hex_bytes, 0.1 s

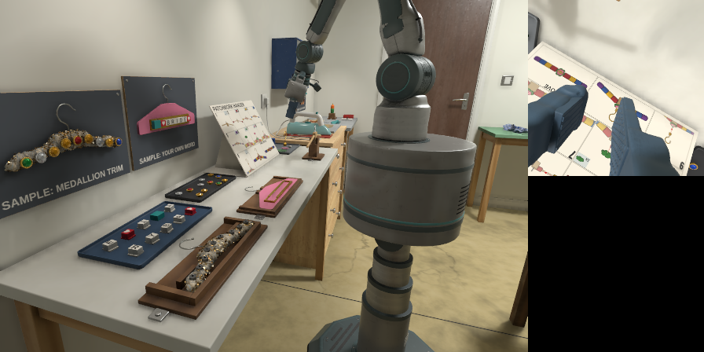R 106 124 1285, -23 93 29, -20 24 -95, 26. Base. Camera 350, 0 29 96, 100 0 0

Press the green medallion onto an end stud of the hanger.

7618F885381277777CB65800800800
